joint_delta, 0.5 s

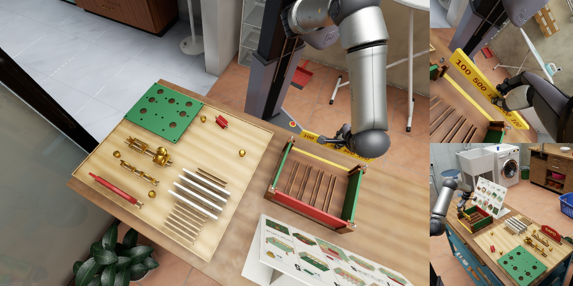R joints 135 20 -15 80 18 -83 -152, 444 -279 151, 2 1 -100, -51 86 0, 3, tips 12 32 105, 20 47 105, 5 47 105, -9 35 47. Torso joints 748. Base. Camera 521 -757 748, -42 24 -88, 53 85 -3

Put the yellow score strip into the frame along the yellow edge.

R464544514496507523468497t502517493i498492497m499493496r500500500 B500500500
